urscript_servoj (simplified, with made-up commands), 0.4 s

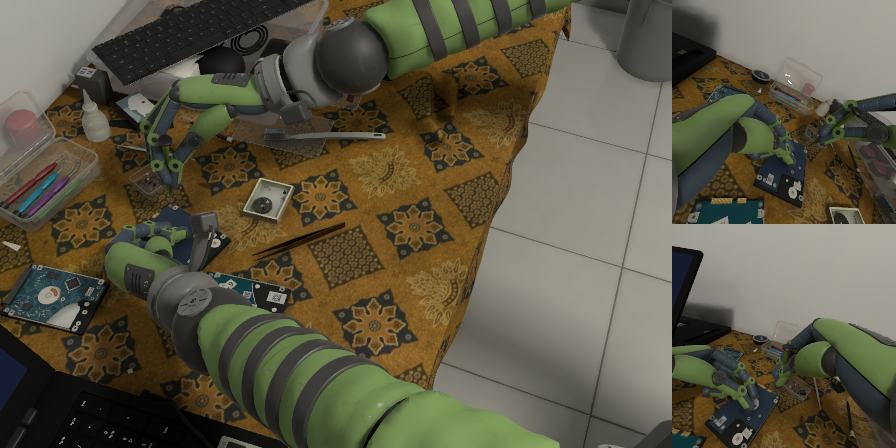R joints 5 68 31 60 -116 10 92, 931 12 808, 35 45 -82, 91 4 41, 0, tips 14 37 146, 22 46 143, 5 51 144. L joints 10 67 21 63 52 5 -32, 914 59 759, 23 -79 -57, -95 -30 4, 0, tips 15 -32 146, 22 -51 144, 0 -33 81. Torso joints 312. Camera 531 489 1453, 24 -58 -78, -92 -38 0
right: servoj([0.0803, 1.1939, 0.5468, 1.0421, -2.0179, 0.1800, 1.6037])
right: rq_move(255)
right: set_thumb([0.014, 0.037, 0.146])
right: set_index([0.022, 0.046, 0.143])
right: set_middle([0.005, 0.051, 0.144])
left: servoj([0.1772, 1.1701, 0.3589, 1.0920, 0.9100, 0.0917, -0.5615])
left: rq_move(255)
left: set_thumb([0.015, -0.032, 0.146])
left: set_index([0.022, -0.051, 0.144])
left: set_middle([0.000, -0.033, 0.081])
set_torso([0.312])

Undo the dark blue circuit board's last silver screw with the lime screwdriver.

right: servoj([0.0750, 1.2524, 0.7304, 1.1258, -2.3607, 0.7170, 2.0239])
right: set_thumb([0.014, 0.055, 0.143])
right: set_index([0.021, 0.042, 0.141])
right: set_middle([0.006, 0.038, 0.137])
left: servoj([0.1811, 1.1750, 0.3657, 1.0912, 0.9072, 0.0861, -0.5684])
left: set_thumb([0.012, -0.030, 0.146])
left: set_index([0.021, -0.051, 0.144])
left: set_middle([0.000, -0.034, 0.081])
